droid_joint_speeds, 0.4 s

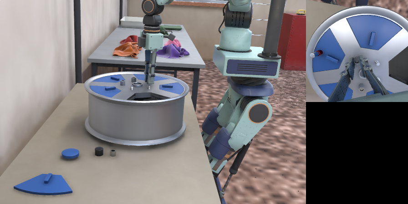R joints -76 48 -67 125 60 51 127, 390 145 206, 0 0 -100, -41 91 0, 18. Torso joints 385. Base. Camera 380 1481 567, -1 -94 -33, -100 -1 5

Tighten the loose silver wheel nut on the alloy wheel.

[0.02, -0.03, 0.01, 0.01, -0.01, -0.02, -0.20, 0.78, -0.003, 0.000, 0.000, 0.000]
